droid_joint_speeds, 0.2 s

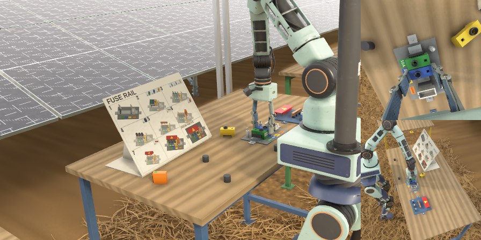R joints 8 37 -30 119 35 32 26, 383 -230 890, 1 -1 -100, 100 1 1, 57. Torso joints 407. Base. Camera -458 1144 1491, 65 -69 -32, -74 -66 -8

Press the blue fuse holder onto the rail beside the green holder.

[0.03, 0.04, 0.03, -0.01, 0.03, -0.03, -0.03, 0.66, -0.002, 0.000, 0.000, 0.00]
